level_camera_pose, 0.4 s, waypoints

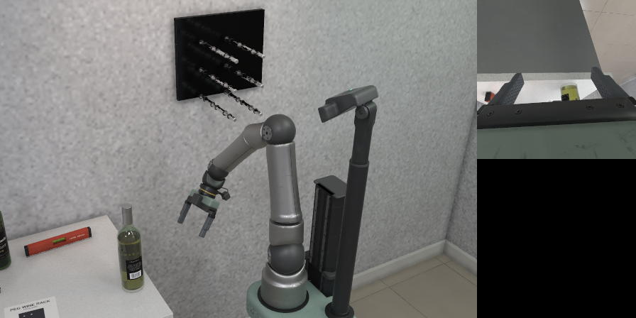R -140 1092 1622, -41 81 -42, 68 -4 -74, 110. Base. Camera 1179, 1 45 89, 100 -2 0
R465773656459581458568496426110 B500500500

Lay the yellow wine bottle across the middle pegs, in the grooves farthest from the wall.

R440763624447558439575500434110
